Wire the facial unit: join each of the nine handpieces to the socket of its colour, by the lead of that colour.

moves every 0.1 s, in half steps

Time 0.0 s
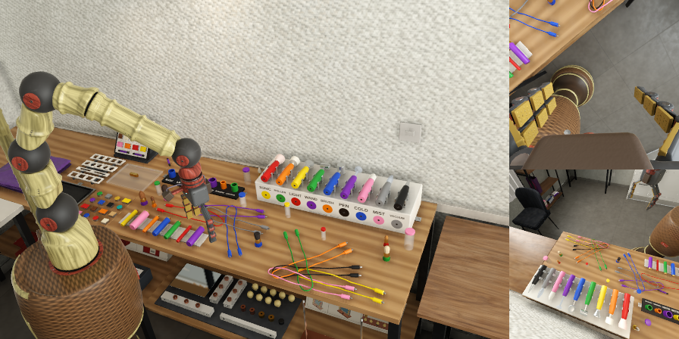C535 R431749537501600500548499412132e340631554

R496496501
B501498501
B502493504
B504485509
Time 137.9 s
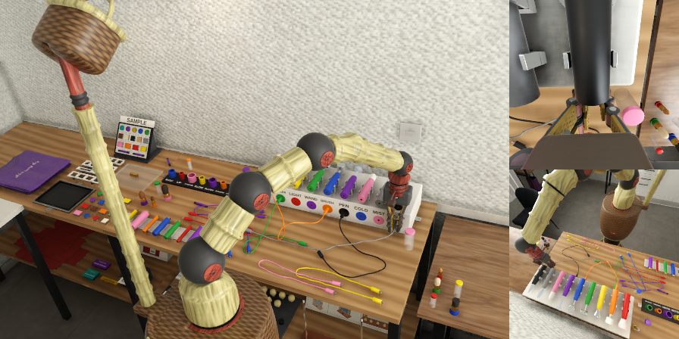C535 R594815594499600499589501454012e518694545

R507492519
R507490519
R508490521
R508490521507500495500
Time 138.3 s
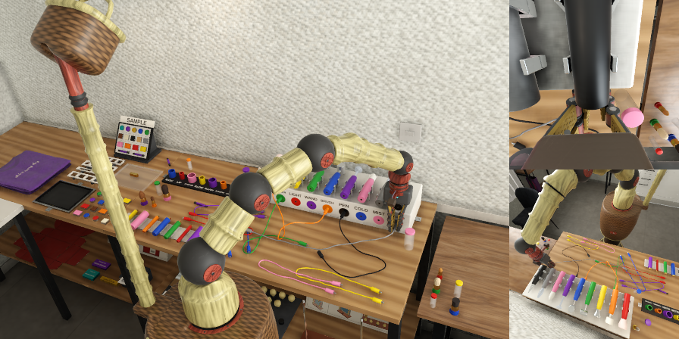C535 R595815594499600499589501454013e519696545

hold
hold
R500492504503500497500
R493496494500500500500
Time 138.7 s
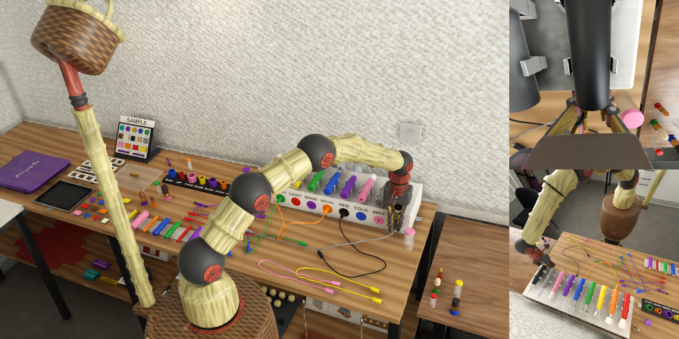C535 R595815594499600499589500454012e518695545

R493496492
R491496493
hold
hold
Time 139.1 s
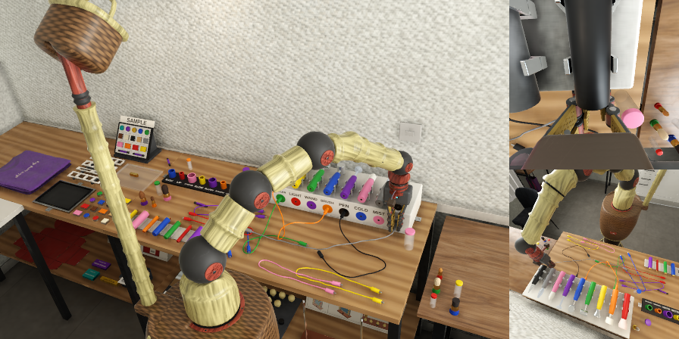C535 R595815594500600500589500454012e518693545

R497494497500500500500
hold
hold
R496494495
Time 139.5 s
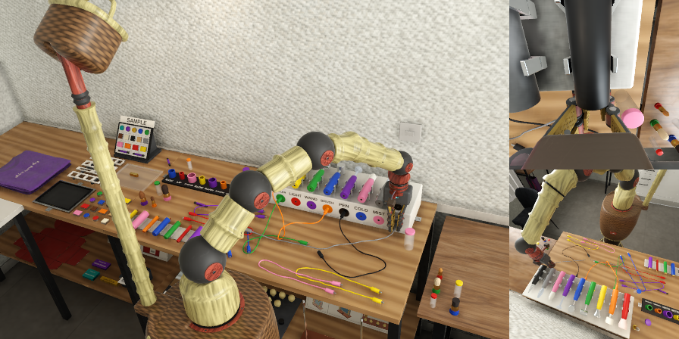C535 R595815594500600500589500454012e518694545

R496494495500500500510
hold
hold
hold
hold
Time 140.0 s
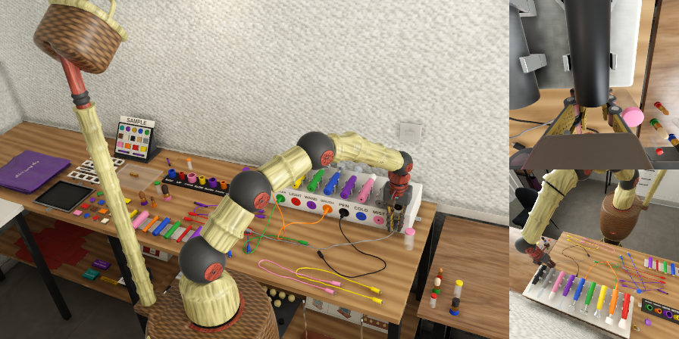C535 R595815594500600500589500454021e518693544

hold
R495488498
R489468489
R475444480500496500500
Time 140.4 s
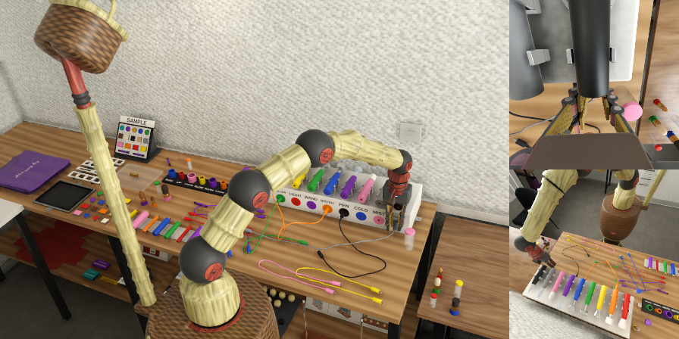C535 R594812592500600500589500454023e517691544

R449420472500492500500
R420418469500482500500
R390440469500470500500
R371468470498460501500
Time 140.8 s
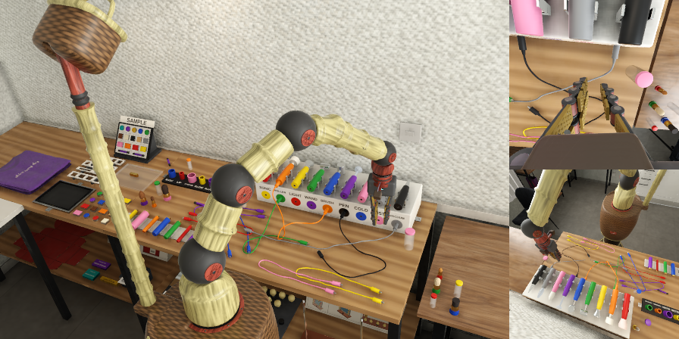C535 R575798586501600500595500469023e505672538

R365484472499452503500
R366488474499448503500
R365490472499446503500
R365488470499448503500
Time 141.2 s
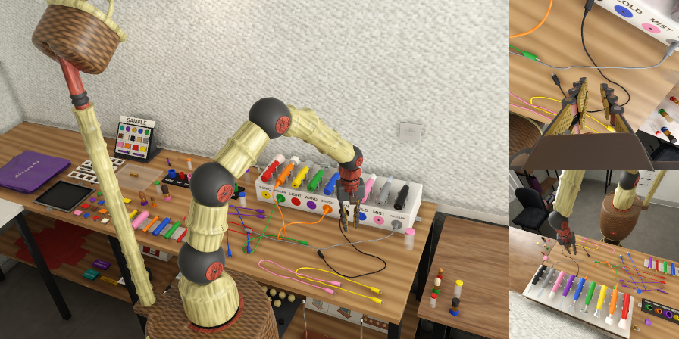C535 R548796581501600500600499505023e489658533

R365488472499454503500
R379488474499462503500
R407492480499474503500
R439494487501486502500
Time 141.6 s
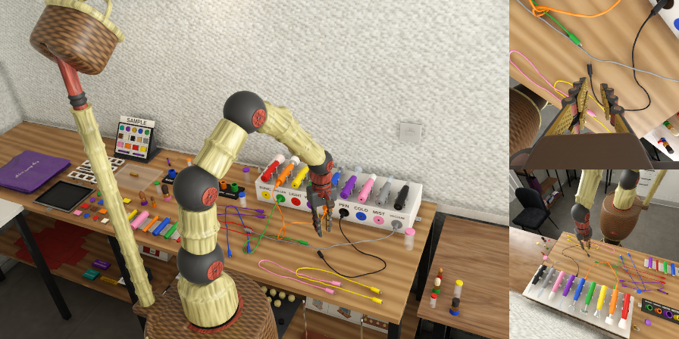C535 R525794576501600500596499529023e475649528

R470498494
R493498498499498503500
hold
hold
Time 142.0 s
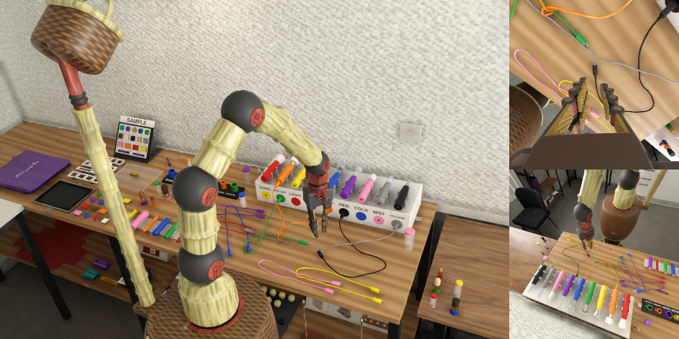C535 R524795576500600499595500530023e473648528

R499514496
R500534496502498499500
R502560495
R505574496500496500500
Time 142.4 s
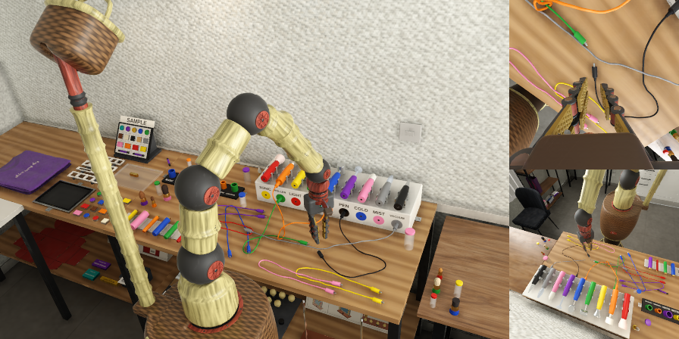C535 R524804576500600500595500531023e476652530

R502580495
R503574497
R499562496502500499500
R499550496
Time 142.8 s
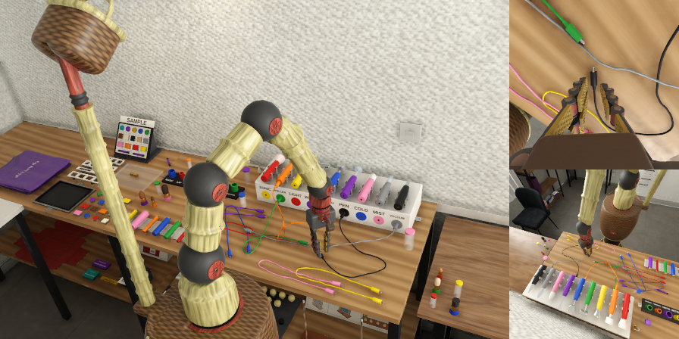C535 R525819576499600500595501533023e484661537

R499536496
R497524499
R498512501
hold
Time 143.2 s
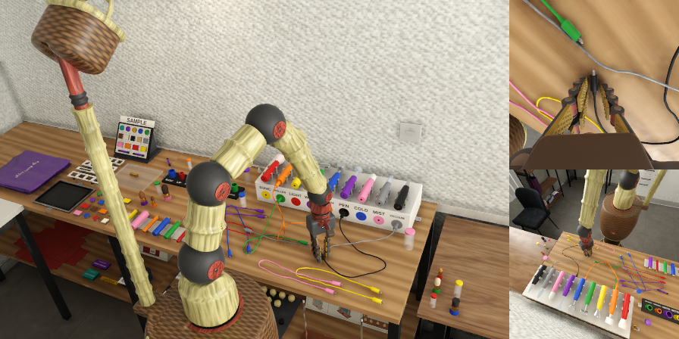C535 R525825576500600500595501533023e486665539

R499496498
R499496498500500500477
R499496498
hold
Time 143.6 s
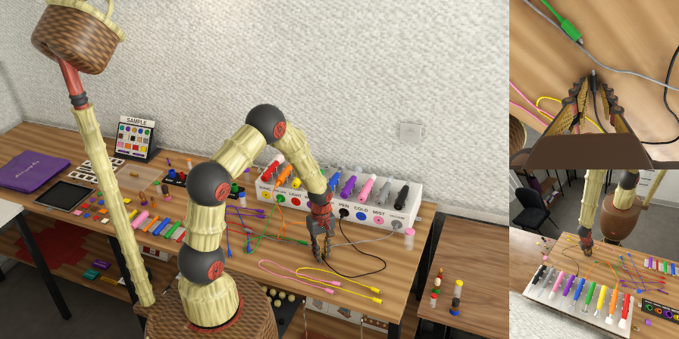C535 R525824576499600500595501533020e486665539

hold
hold
hold
hold
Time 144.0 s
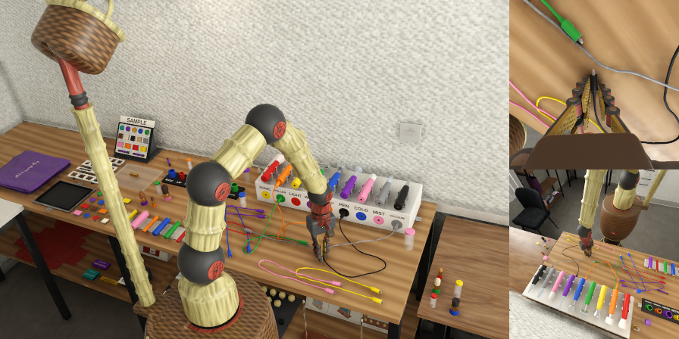C535 R525824576499600500595501533013e486665539

hold
hold
hold
R499476498
R501450497
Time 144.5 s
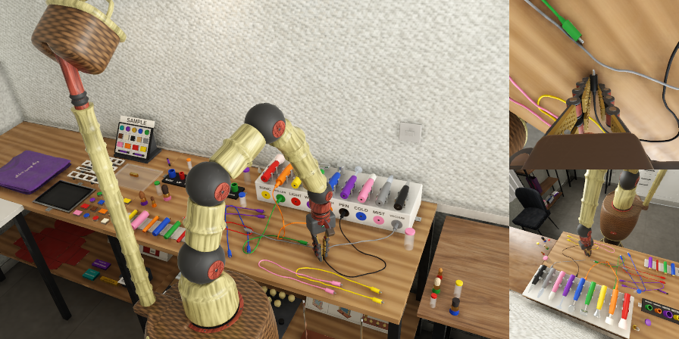C535 R525822576500600500595500533012e486664539

R506414493502508499500
R513394489500518500500
R529382487500530500500
R549388488498542501500
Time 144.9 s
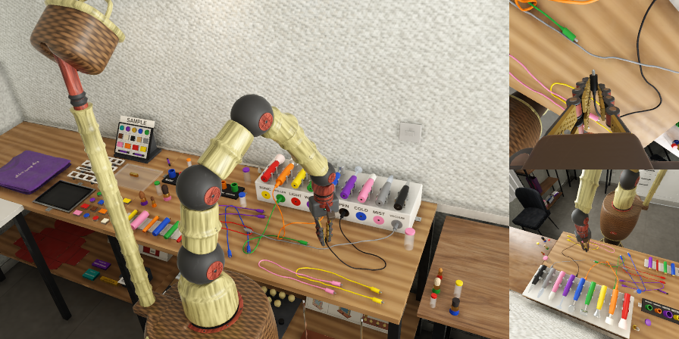C535 R529800573500600501599499517012e479653529

R583414494500550500500
R611448500500554500500
R628480505501556502500
R631496508500554500500
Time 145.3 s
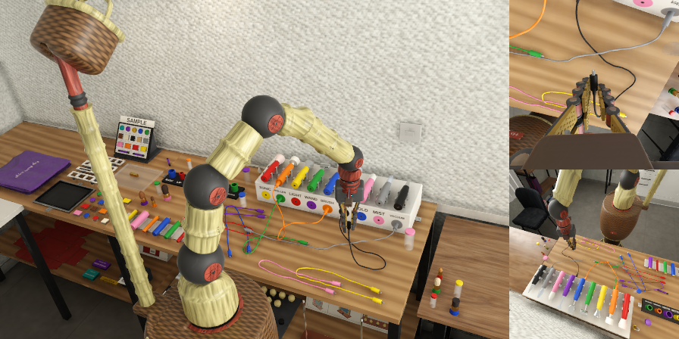C535 R552791574499600501598501478012e486653527

R629502513501548497500
R625504519500542496500
R615506531501528497500
R606508541501512497500
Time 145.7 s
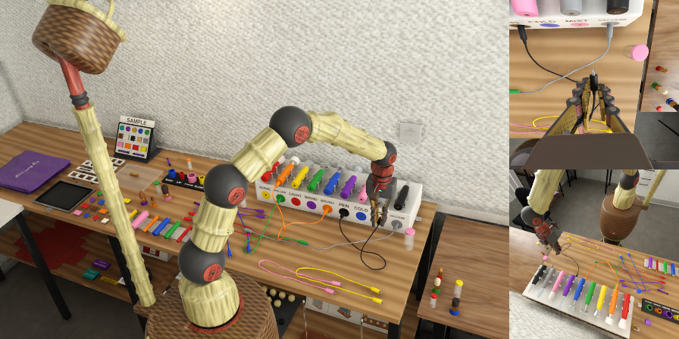C535 R578792579499600501589501454012e502664531

R586508546
R565508546
R539506541
R520504531501500497500
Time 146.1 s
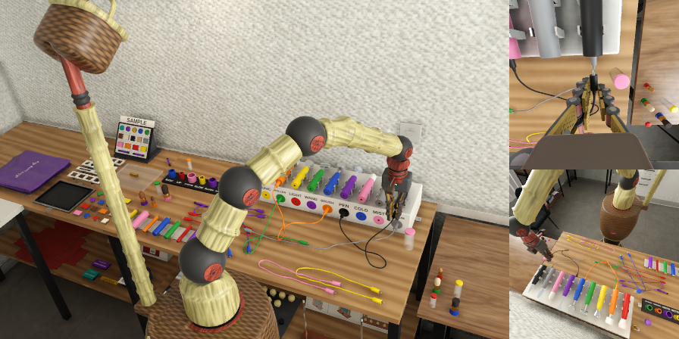C535 R591795587500600501589501454012e511676537

R506500517
hold
hold
hold
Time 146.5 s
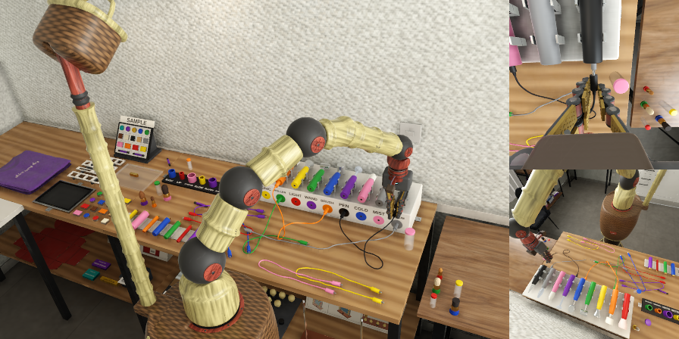C535 R592795589500600502589500454012e512678538

hold
hold
R496496501
hold
hold
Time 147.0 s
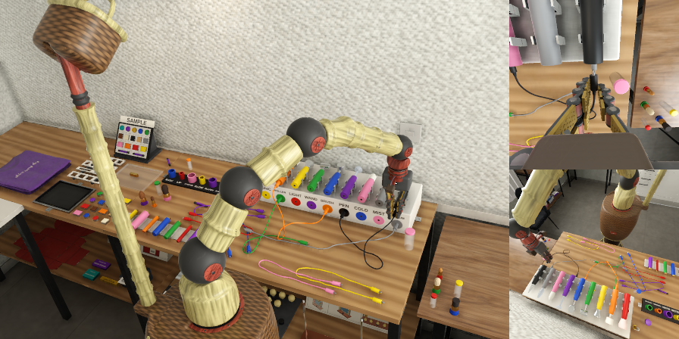C535 R592795589500600502589500454012e512678538

hold
R498494501
R501492504
R503492507
R504496509
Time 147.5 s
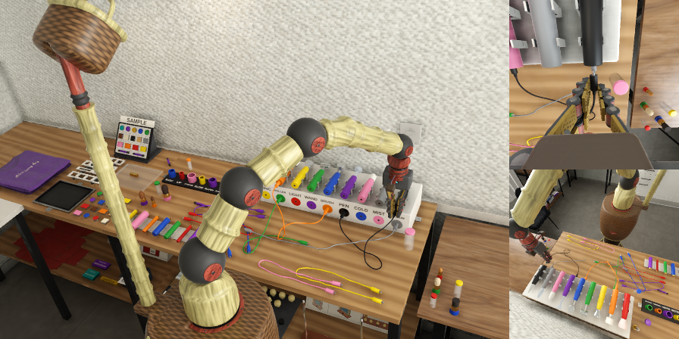C535 R593795590500600502589500454012e512679539

R502496510
R501496508
R501494508501500497500
R503494507
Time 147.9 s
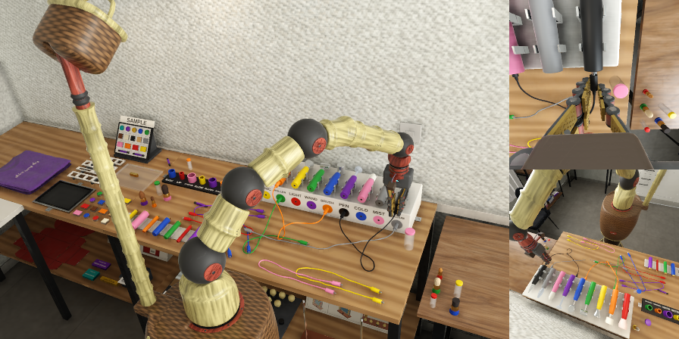C535 R593795592501600502589500454012e513680540

R504492511504500499500
R506492515
R508490516505500496500
R507490519
